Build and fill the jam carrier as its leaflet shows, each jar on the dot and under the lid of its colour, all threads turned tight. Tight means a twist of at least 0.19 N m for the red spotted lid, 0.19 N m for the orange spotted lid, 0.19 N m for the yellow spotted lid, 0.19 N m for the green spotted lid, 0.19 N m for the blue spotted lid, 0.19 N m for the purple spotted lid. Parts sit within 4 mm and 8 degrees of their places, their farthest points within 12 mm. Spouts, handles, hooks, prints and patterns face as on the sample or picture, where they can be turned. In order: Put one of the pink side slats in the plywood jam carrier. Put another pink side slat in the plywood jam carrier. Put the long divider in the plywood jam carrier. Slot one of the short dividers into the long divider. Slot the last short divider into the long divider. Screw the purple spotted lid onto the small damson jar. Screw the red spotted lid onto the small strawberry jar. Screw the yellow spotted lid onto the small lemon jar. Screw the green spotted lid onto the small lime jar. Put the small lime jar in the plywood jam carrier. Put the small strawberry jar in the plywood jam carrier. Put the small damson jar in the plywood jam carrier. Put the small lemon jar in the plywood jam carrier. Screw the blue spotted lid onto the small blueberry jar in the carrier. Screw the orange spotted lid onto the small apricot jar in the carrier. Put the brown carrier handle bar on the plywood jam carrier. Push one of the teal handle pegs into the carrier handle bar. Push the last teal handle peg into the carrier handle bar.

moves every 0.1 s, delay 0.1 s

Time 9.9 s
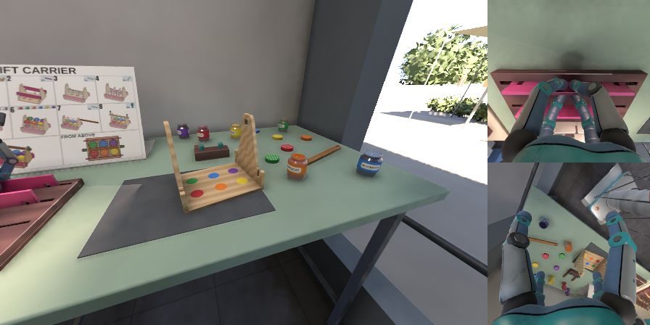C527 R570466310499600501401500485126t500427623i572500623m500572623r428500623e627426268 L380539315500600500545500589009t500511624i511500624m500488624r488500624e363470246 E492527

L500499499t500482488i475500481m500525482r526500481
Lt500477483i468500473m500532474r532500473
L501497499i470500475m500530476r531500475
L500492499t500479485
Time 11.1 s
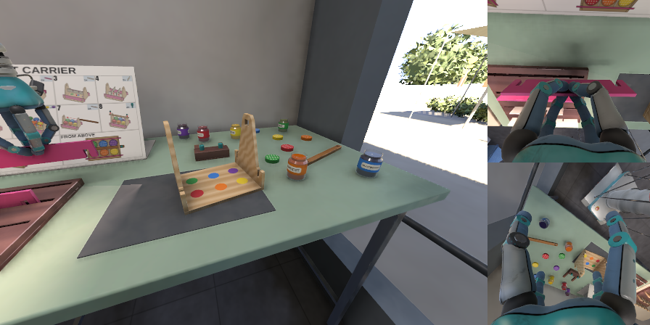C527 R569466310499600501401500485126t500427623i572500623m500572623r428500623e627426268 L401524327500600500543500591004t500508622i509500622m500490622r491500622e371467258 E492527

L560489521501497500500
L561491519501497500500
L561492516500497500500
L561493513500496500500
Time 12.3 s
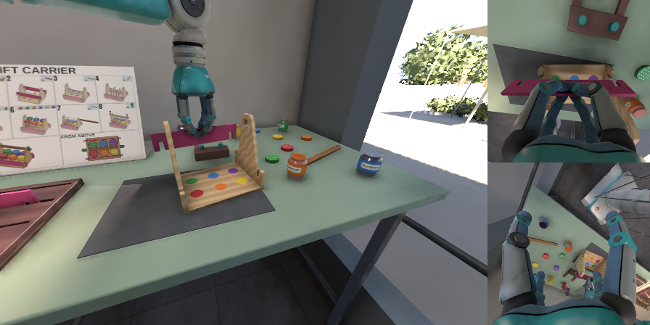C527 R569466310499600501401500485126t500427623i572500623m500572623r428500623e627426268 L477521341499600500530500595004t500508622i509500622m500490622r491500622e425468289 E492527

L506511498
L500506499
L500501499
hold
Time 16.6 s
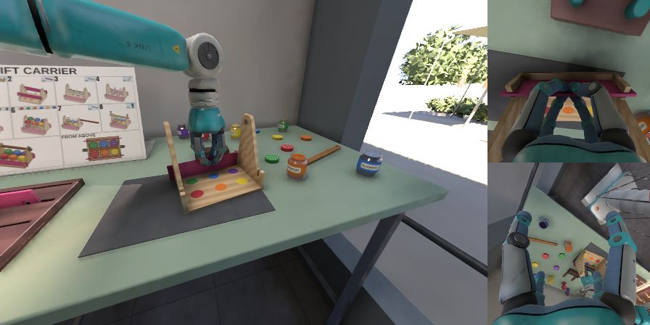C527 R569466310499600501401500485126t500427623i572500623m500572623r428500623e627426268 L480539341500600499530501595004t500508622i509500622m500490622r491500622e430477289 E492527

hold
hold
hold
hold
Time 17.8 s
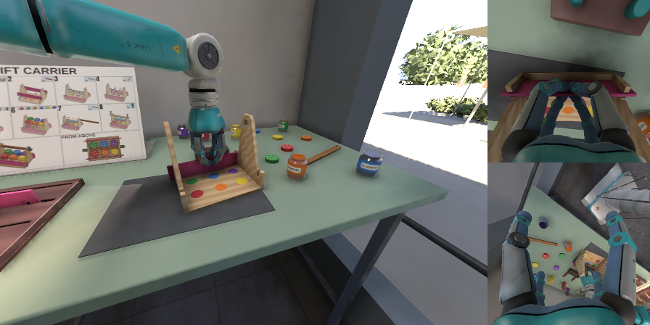C527 R569465310499600501401500485126t500427623i572500623m500572623r428500623e627426268 L480539341500600499530501595004t500508622i509500622m500490622r491500622e430477289 E492527

hold
hold
hold
hold
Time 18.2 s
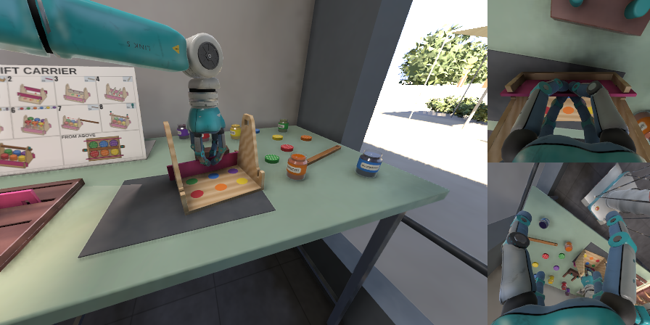C527 R569465310499600501401500485126t500427623i572500623m500572623r428500623e627426268 L480539341500600499530501595004t500508622i509500622m500490622r491500622e430477289 E492527

hold
hold
hold
hold
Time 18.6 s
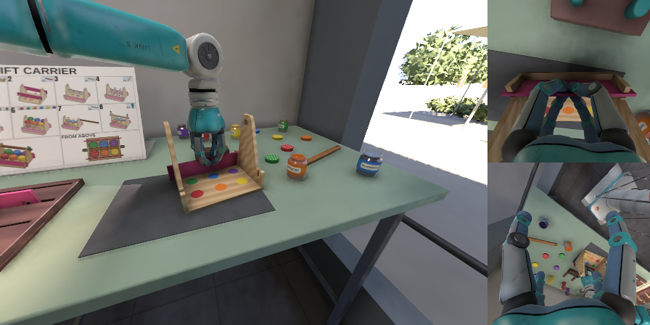C527 R569465310499600501401500485126t500427623i572500623m500572623r428500623e627426268 L480539341500600499530501595004t500508622i509500622m500490622r491500622e430477289 E492527

hold
hold
hold
hold
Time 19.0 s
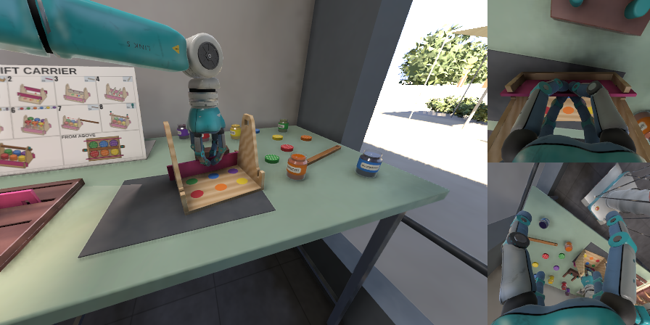C527 R569465310499600501401500485126t500427623i572500623m500572623r428500623e627426268 L480539341500600499530501595004t500508622i509500622m500490622r491500622e430477289 E492527

hold
hold
hold
hold
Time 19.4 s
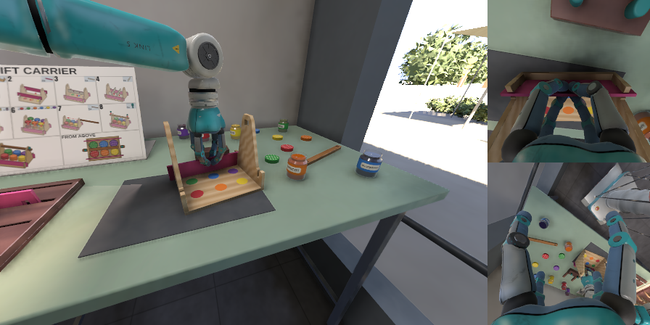C527 R569465310499600501401500485126t500427623i572500623m500572623r428500623e627426268 L480539341500600499530501595004t500508622i509500622m500490622r491500622e430477289 E492527

hold
hold
hold
hold
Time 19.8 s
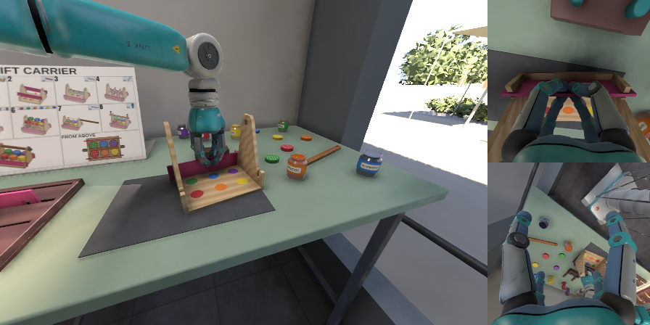C527 R569465310499600501401500485126t500427623i572500623m500572623r428500623e627426268 L480539341500600499530501595004t500508622i509500622m500490622r491500622e430477289 E492527

hold
hold
L499504499t500486491i479500485m500521486r522500485
L499499499t500497498i494500497m500506497r506500497
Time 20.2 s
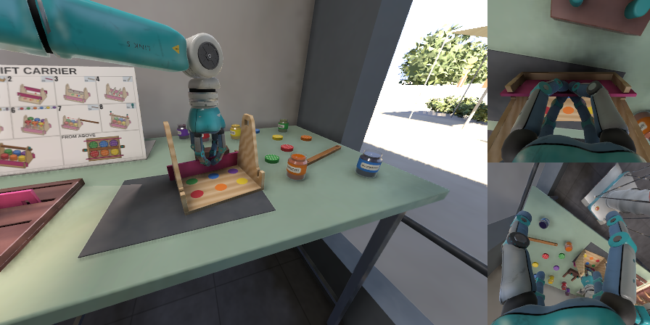C527 R569465310499600501401500485126t500427623i572500623m500572623r428500623e627426268 L480538341500600498530501595005t500509622i509500622m500490622r491500622e431477289 E492527

L500498500t500501500i501500500m500499500r499500500
Lt500502500i502500500m500498500r498500500
L500499499t500503500i503500500m500497500r497500500
L500498499t500505500i506500500m500495500r495500500
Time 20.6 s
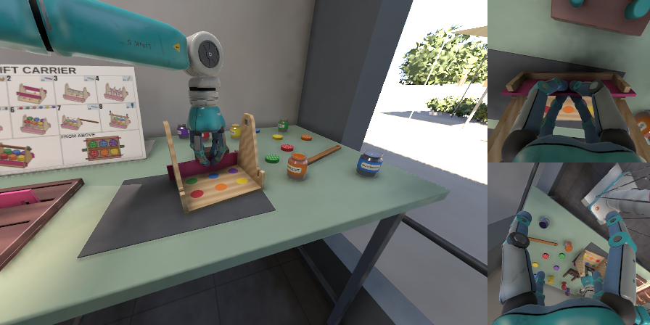C527 R569465310499600501401500485126t500427623i572500623m500572623r428500623e627426268 L480538341500600498530502595010t500512622i512500622m500488622r488500623e431477289 E492527

L500493500t500509500i510500500m500491500r491500500
L499485500t500508500r492500500
L493477501t500505501i505500501m500495501
L484473504500501500500t500501501i501500501m500499501r500500501
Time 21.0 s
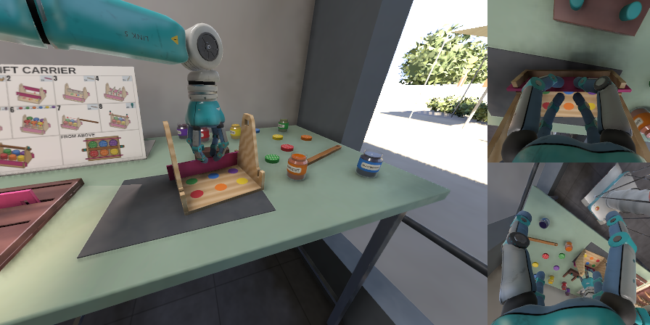C527 R569465310499600501401500485126t500427623i572500623m500572623r428500623e627426268 L479534341500600498530502595026t500520622i520500622m500480622r480500623e430476289 E492527

L469474507t500493498i490500497m500509497r510500497
L454478508500501500500t500498500i498500500m500502500r502500500
L444485505500502500500t500493498i490500496m500510496r510500496
L441491502500503500500t500502501i503500501m500497501r497500501
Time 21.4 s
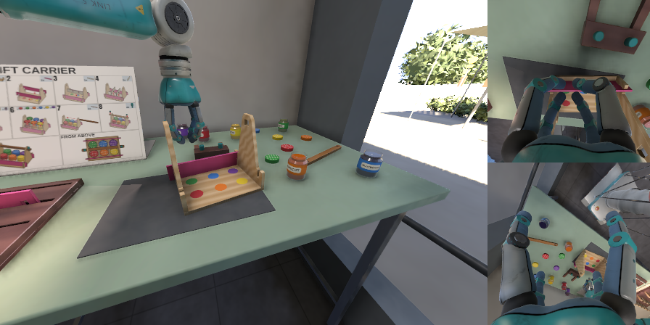C527 R569466310499600501401499485126t500427623i572500623m500572623r428500623e627426268 L463524344500600498532502595019t500517622i516500622m500484622r484500622e421470288 E492527

L440494497500503500500
L440496492500503500500i505500502m500495502
L441497487501503500500r497500501
L442499482501503500500m500499501
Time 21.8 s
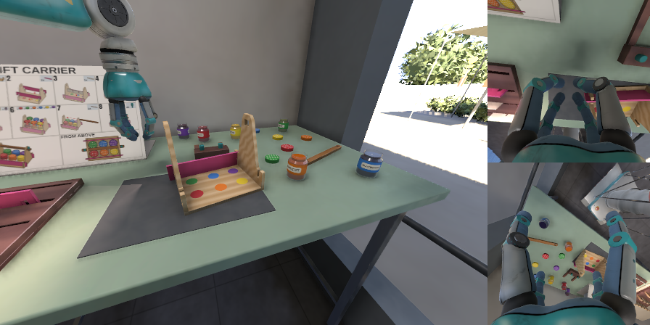C527 R569466310499600500401499485126t500427623i572500623m500572623r428500623e627426268 L437522342500600499536501593022t500518623i518500623m500482622r483500622e401468282 E492527

L444500477500503500500
L447502473499503500500
L449503469500503500500
L450503464500503500500
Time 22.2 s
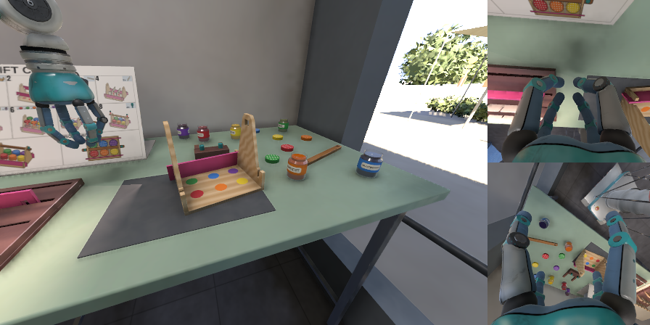C527 R569466310499600500401499485126t500427623i572500623m500572623r428500623e627426268 L413523332500600499540501592024t500518623i518500623m500481623r482500623e382467270 E492527

L454503460500503500500
L458505457500503500500
L465506458
L471506460500502500500
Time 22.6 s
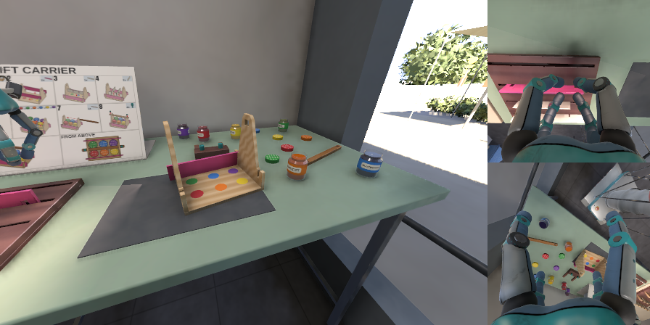C527 R569466310499600500401499485126t500427623i572500623m500572623r428500623e627426268 L393526314500600500544500590024t500518623i518500623m500481623r482500623e366465251 E492527

L479507467
L486508476
L493509487
L498508495
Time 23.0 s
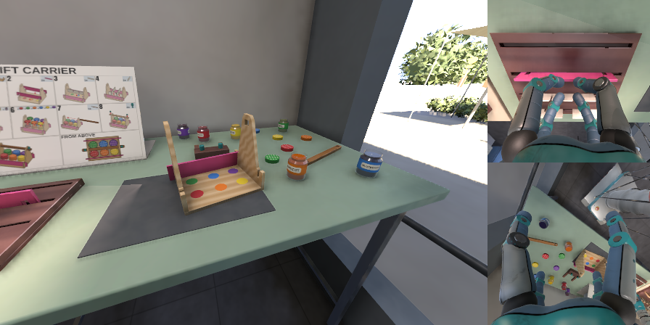C527 R569466310499600501401500485126t500427623i572500623m500572623r428500623e627426268 L385530302500600500545500589024t500518623i518500623m500481623r482500623e359463236 E492527

L500505499
hold
hold
hold
